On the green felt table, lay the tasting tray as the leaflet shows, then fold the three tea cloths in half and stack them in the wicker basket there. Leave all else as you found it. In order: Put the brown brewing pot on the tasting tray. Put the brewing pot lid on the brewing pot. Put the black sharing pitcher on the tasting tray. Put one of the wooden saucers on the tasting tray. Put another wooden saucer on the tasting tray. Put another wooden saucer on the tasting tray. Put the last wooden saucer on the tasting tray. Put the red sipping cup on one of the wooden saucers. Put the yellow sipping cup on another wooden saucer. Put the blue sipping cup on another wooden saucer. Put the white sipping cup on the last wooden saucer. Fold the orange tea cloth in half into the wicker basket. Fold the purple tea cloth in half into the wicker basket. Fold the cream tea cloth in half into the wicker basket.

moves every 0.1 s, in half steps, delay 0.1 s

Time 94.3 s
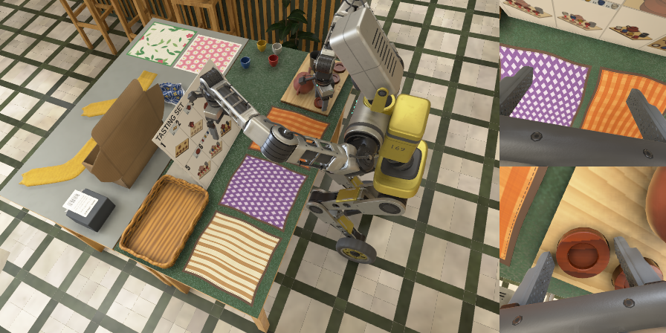C558 R548792503500600500475500597071e581718564 L453747442500600500540500592110e501704390

R499464502
R498460504
R496456503
R495454504
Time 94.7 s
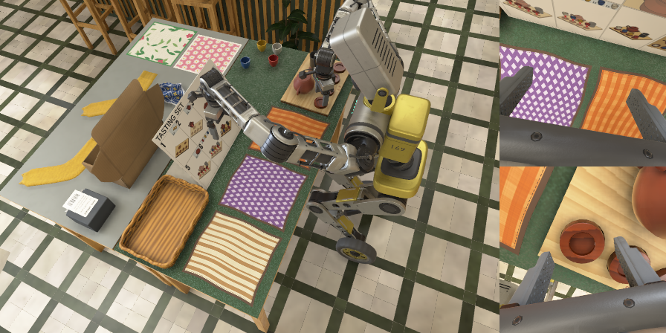C558 R548784503500600500475500597071e585715564 L453747442500600500540500592110e501704390

R495454504e516480495
R495454504
R493456505
R484462518
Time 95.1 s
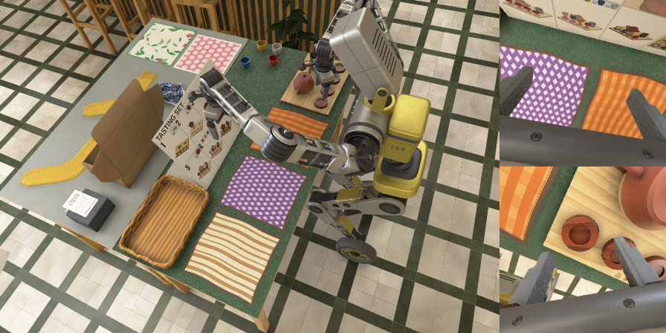C558 R547774504500600500475500597071e588712563 L453747442500600500540500592110e501704390

R476468533500500500497
R471472539
R469476542500498500500
R459486556502492501500
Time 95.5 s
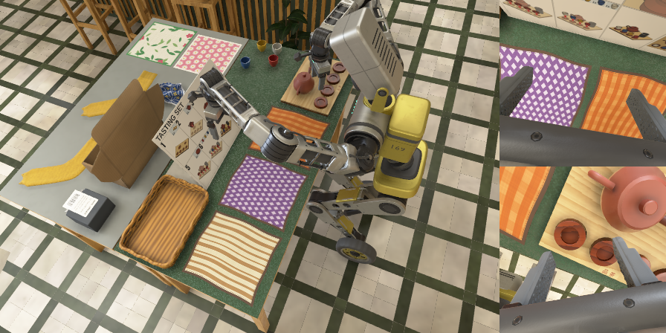C558 R542767510500600500475500597068e590713565 L453747442500600500540500592110e501704389

R450496569502486501500e504516509
R446502578500484500500e503516508
R446502578500482500497
R446504578502482501500
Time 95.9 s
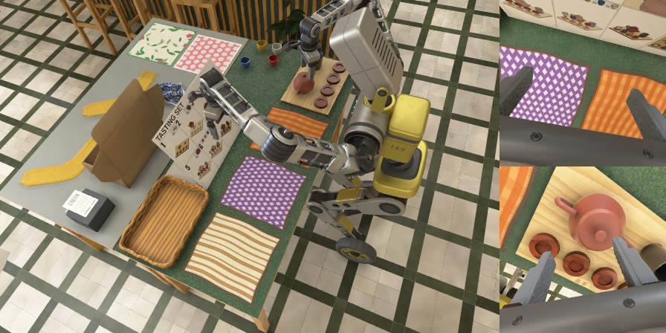C558 R531766525500600499465501594064e590717566 L453747442500600500540500592110e501704389

R446504578502482501500
R446502578502482501500
R447504574500484500500e480506496
R454512566500490500500
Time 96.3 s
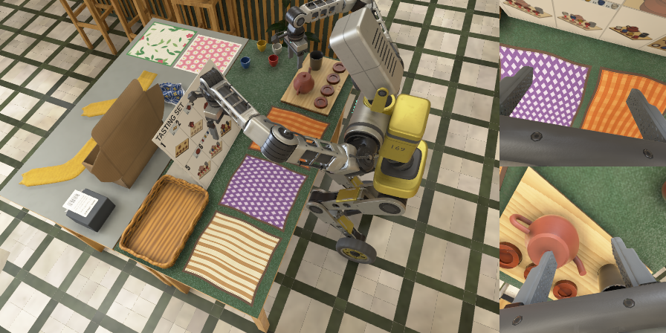C558 R519767544500600499452501588065e587720567 L453747442500600500540500592110e501704389

R460520558502496501500
R463524553
R463524553
R463524553
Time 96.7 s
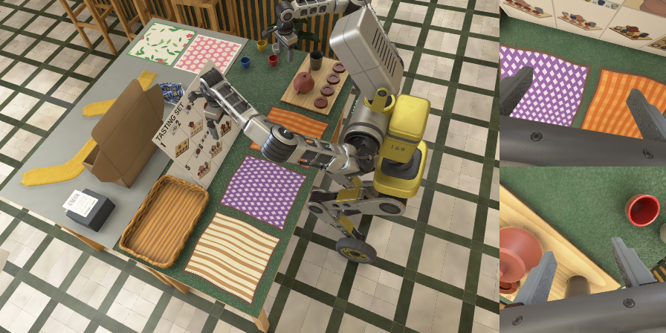C558 R511771554500600500451500587065e582723566 L453747442500600500540500592110e501704390

R464524551
R464524551
R467526550e472510490
R473528538
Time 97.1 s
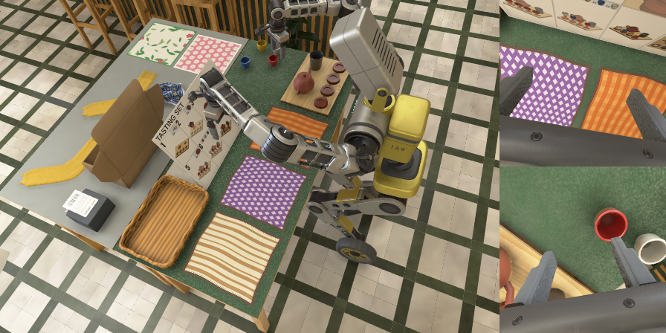C558 R504776566500600500451500587065e575726564 L453747442500600500540500592110e501704390

R482530525
R487532516
R490530515
R494530508
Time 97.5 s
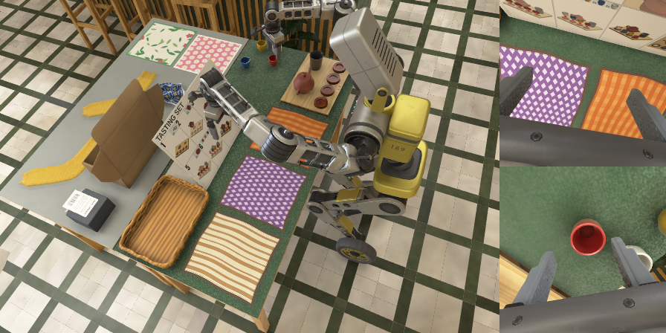C558 R500783571500600500451500587065e571729563 L453747442500600500540500592110e501704389

R496530503
R500530500
R500528500
R500530500
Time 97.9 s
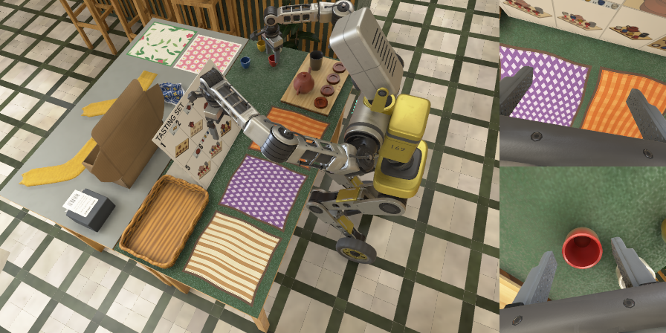C558 R500789572500600500451500587065e571732564 L453747442500600500540500592110e501704389

R500528500
R500518500
hold
hold
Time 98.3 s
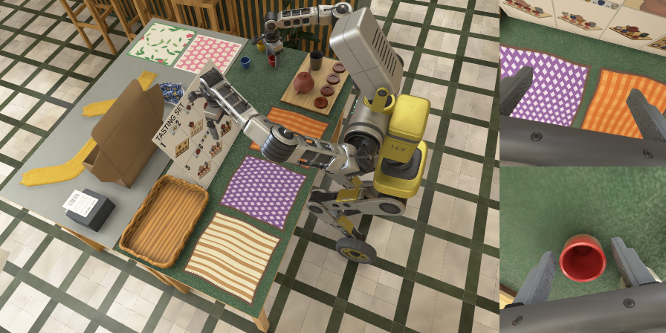C558 R499794572500600500451500587065e571734564 L453747442500600500540500592110e501704389

hold
R500500500500500500497
hold
R500500500500500500497
R500500500500500500497
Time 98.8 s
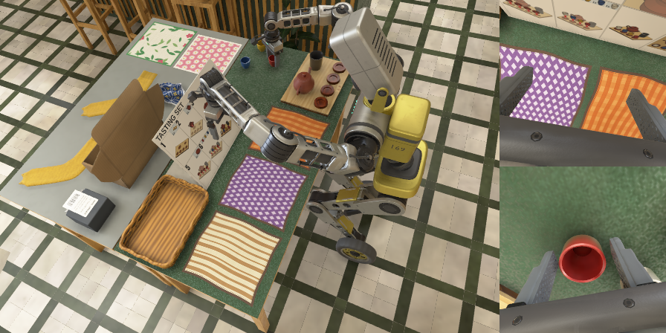C558 R499794572500600500451500587060e571734564 L453747442500600500540500592110e501704389

R500500500500500500497
R500500500500500500497
R500500500500500500497
R500500500500500500497
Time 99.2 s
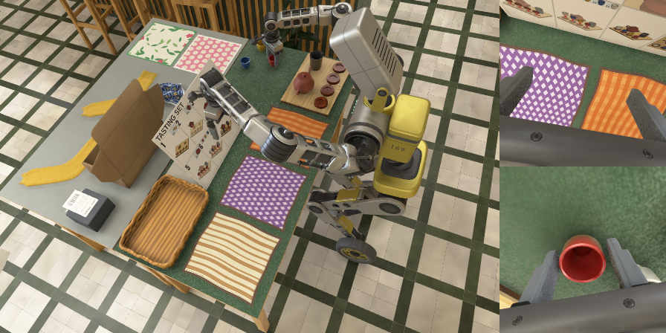C558 R499794572500600500451500587054e571734564 L453747442500600500540500592110e501704390

R500498500500500500497
R500498500500500500497
R500500500500500500497
R500500500500500500497
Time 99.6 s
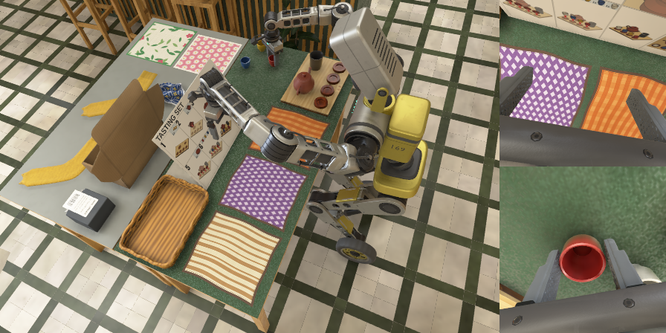C558 R499794572500600500451500587048e571734564 L453747442500600500540500592110e501704390

R500500500500500500497
R500500500500500500497
hold
R500500500500500500497
R500500500500500500497
R500500500500500500497
R500500500500500500497
R500500500500500500497
R500500500500500500497
R500490500500500500497
R500472500500500500497e502482496
R507458499500500500497
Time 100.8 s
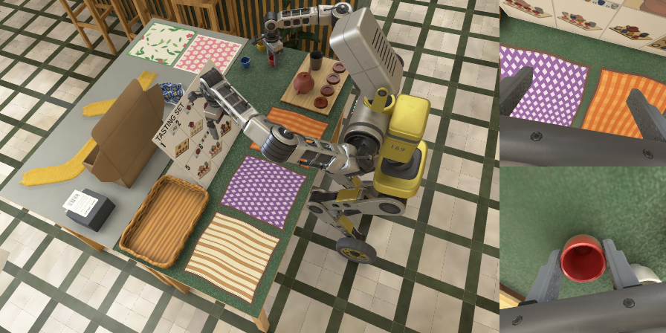C558 R499792572500600500451500587046e571732564 L453747442500600500540500592110e501704390

R521456495500500500497
R531460493500500500497
R532462494500500500497
R532462494
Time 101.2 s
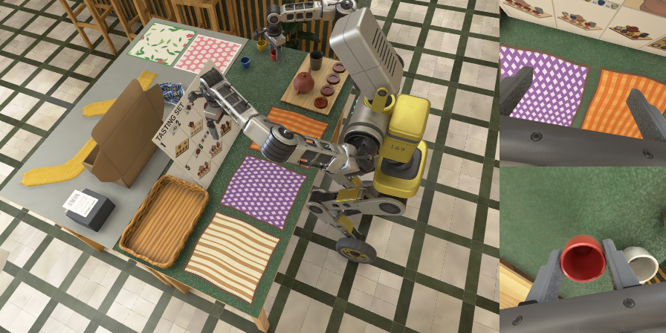C558 R505782571500600500450499587046e577728566 L453747442500600500540500592110e501704390

R532460494
R539462491
R553470485e552486514
R566474483e562490515
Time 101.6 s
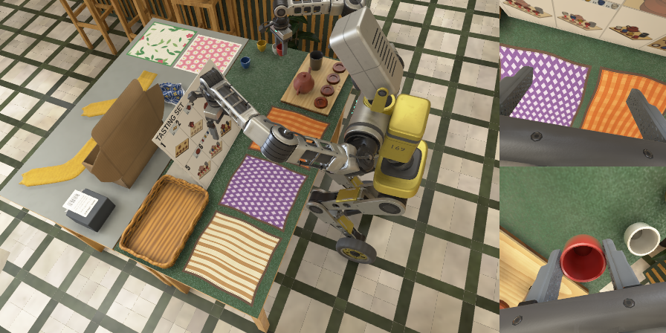C558 R512775569499600500451499587046e586725568 L453747442500600500540500592110e501704389

R570474483498500499497e565496514
R568474482
R569474480
R571480481
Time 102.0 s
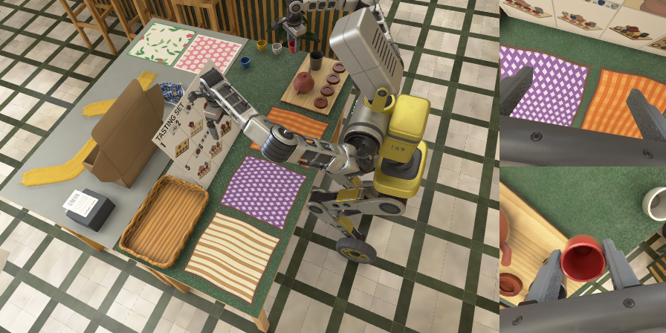C558 R526770565499600500450500587046e600726571 L453747442500600500540500592110e501704390

R573490482
R575498483
R576500484
R576500484
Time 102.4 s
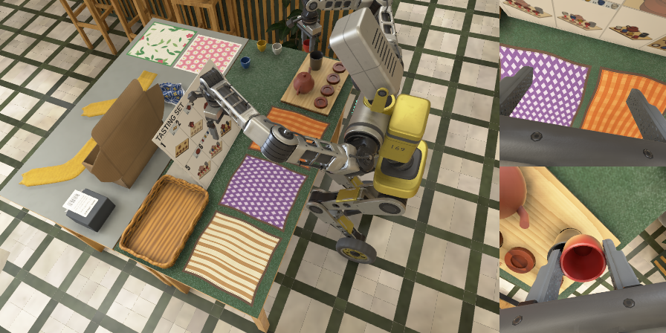C558 R542768561499600500450500587046e614731572 L453747442500600500540500592110e501704390

R575500483
R575500483
R576500484
R569510484
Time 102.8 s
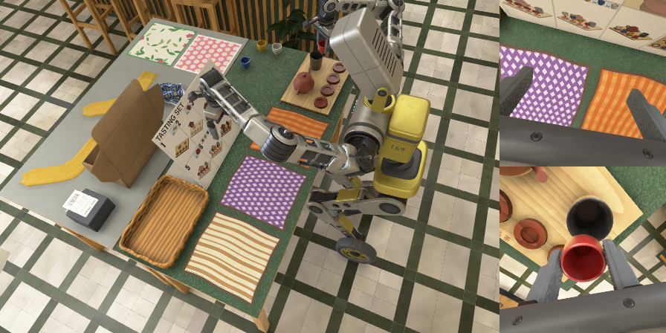C558 R558768558500600500450500587046e627739571 L453747442500600500540500592110e501704390

R555524486
R545536488
R541540487
R532538490
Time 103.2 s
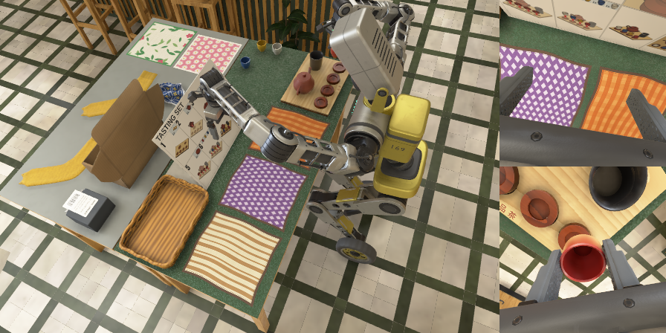C558 R570774555500600500450500587046e637747568 L453747442500600500540500592110e501704390

R517532493
R506530497
R503528499e505516494
R503530499
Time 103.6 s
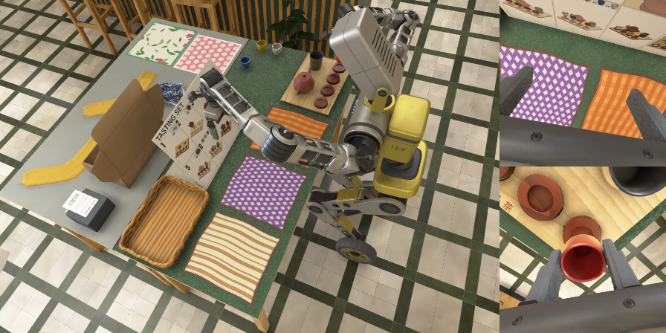C558 R574781553500600500450500587046e640751566 L453747442500600500540500592110e501704390

R501528498
R501522498
R500510500
hold
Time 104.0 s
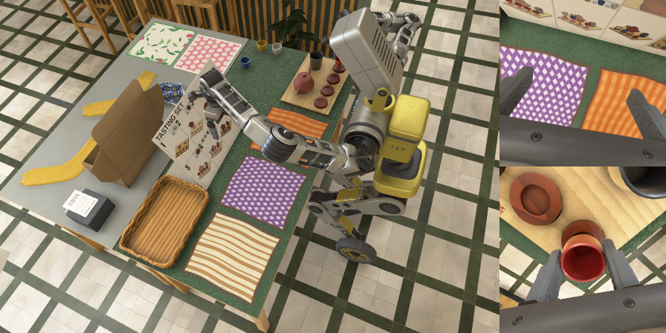C558 R574786553500600500450500587046e642753565 L453747442500600500540500592110e501704390

R500500500502500501497
hold
R500500500500500500500
hold
